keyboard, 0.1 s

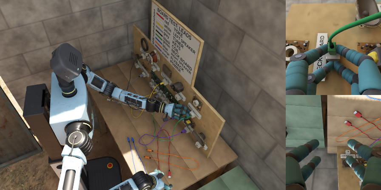R 97 1112 425, 48 82 31, -54 0 84, 50, tips 19 -33 131, 19 33 131, -19 33 131, -19 -33 131. L 259 1084 813, 95 -3 -32, 3 100 0, 6, tips 19 9 129, 19 -13 131, -19 -3 130, -19 6 130. Base. Camera 1318, 0 75 66, 100 0 0

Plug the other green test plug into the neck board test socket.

L> a1 f1 x6
